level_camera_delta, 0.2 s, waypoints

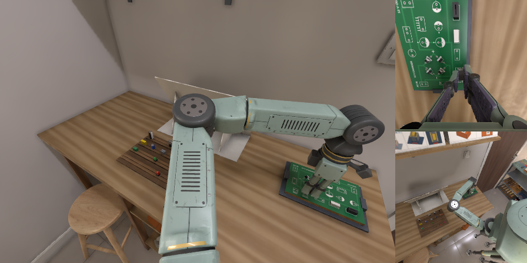R 354 473 311, 0 100 0, -51 0 -86, 9. Base. Camera 541, 0 62 78, 100 0 0

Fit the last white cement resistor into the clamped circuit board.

R531506491500499499491 B500500500
